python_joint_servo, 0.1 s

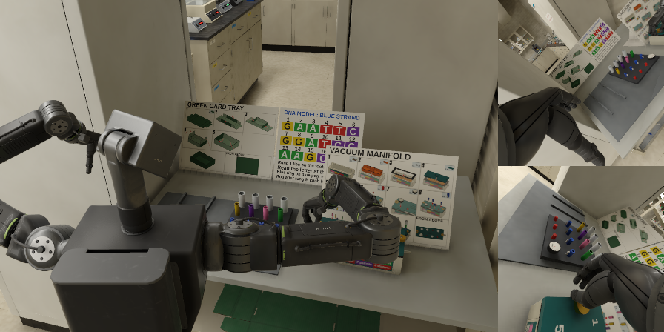R joints 71 88 -82 101 110 -49 -39, 459 -403 903, -1 0 -100, 74 68 -1, 9, tips 14 30 104, 20 52 105, 5 52 105, -8 34 55, -18 33 50. L joints 145 68 -107 126 106 -75 35, 399 206 1173, 0 0 -100, -91 42 0, 81, tips 13 10 103, 18 -89 104, 3 -90 105, -11 -90 102, -24 -88 86. Torso joints 683. Base. Camera -674 -291 1780, 86 6 -50, 5 -100 -4
right.servo_j([1.240, 1.533, -1.423, 1.763, 1.921, -0.858, -0.688])
right.gripper.move(0.009)
right.move_thumb(0.014, 0.030, 0.104)
right.move_index(0.020, 0.052, 0.105)
right.move_middle(0.005, 0.052, 0.105)
right.move_ring(-0.008, 0.034, 0.055)
right.move_little(-0.018, 0.033, 0.050)
left.servo_j([2.534, 1.191, -1.864, 2.198, 1.848, -1.317, 0.608])
left.gripper.move(0.081)
left.move_thumb(0.013, 0.010, 0.103)
left.move_index(0.018, -0.089, 0.104)
left.move_middle(0.003, -0.090, 0.105)
left.move_ring(-0.011, -0.090, 0.102)
left.move_little(-0.024, -0.088, 0.086)
torso.move(0.683)
base.move(0.000, 0.000, 0.000)

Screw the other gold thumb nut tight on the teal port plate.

right.servo_j([1.219, 1.589, -1.424, 1.909, 1.585, -0.728, -0.129])
right.gripper.move(0.016)
right.move_thumb(0.012, 0.024, 0.104)
right.move_ring(-0.008, 0.034, 0.056)
left.servo_j([2.533, 1.191, -1.865, 2.197, 1.848, -1.317, 0.607])
